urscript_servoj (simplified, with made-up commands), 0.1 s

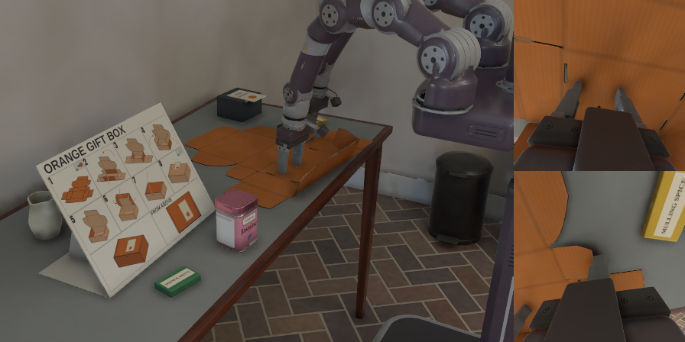R joints 2 67 20 63 0 22 7, 564 -211 805, 14 -1 -99, -16 -99 -2, 0. L joints -18 63 25 68 -3 19 13, 500 49 796, 9 -1 -100, -13 -99 0, 64. Torso joints 786. Base. Camera -266 1573 1579, 45 -78 -43, -87 -50 0
right: servoj([0.0415, 1.1732, 0.3453, 1.1017, -0.0068, 0.3757, 0.1238])
right: rq_move(255)
left: servoj([-0.3133, 1.0976, 0.4375, 1.1928, -0.0494, 0.3252, 0.2283])
left: rq_move(83)
set_torso([0.786])
set_base([0.000, 0.000, 0.0000])

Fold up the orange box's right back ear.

right: servoj([0.0190, 1.1042, 0.3457, 1.1442, 0.0023, 0.4007, 0.1399])
left: servoj([-0.3145, 1.1259, 0.4397, 1.1761, -0.0498, 0.3115, 0.2238])
left: rq_move(81)
set_torso([0.785])
